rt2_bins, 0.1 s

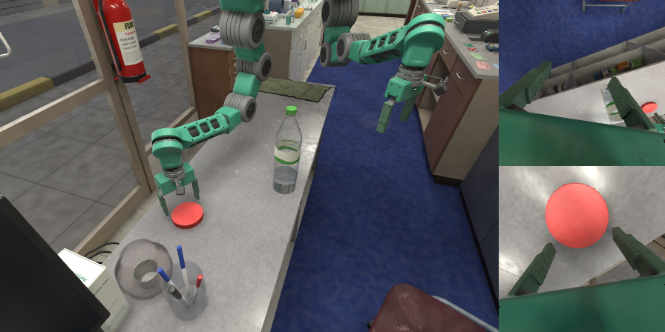R 162 -605 44, 0 0 -100, 6 -100 0, 104. L 476 -17 303, 0 0 -100, 0 -100 0, 104. Base. Camera 832 -786 729, -64 44 -63, 57 82 -1

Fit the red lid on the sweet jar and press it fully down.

0 129 128 123 128 128 128 0 128 128 128 128 128 128 0 128 128 128
